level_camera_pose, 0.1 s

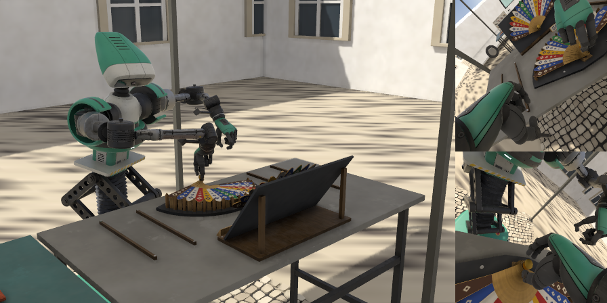R -118 673 1986, 0 100 1, -28 -1 96, 33, tips 15 23 124, 24 71 125, 6 71 125, -10 40 66, -21 39 60. L -20 637 2221, 0 100 0, -65 0 76, 17, tips 17 -24 107, 17 -69 108, 7 -43 74, -10 -40 66, -21 -39 60. Base. Camera 757, 0 28 96, 100 1 0
R471668746500600501472499596033t500500500i500500500m500500500r500500500l500500500 L495659805500600500435500576017t500500500i500500500m500500500r500500500l500500500 B500500500

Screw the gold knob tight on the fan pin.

R471668746500600500432500573033t500501500
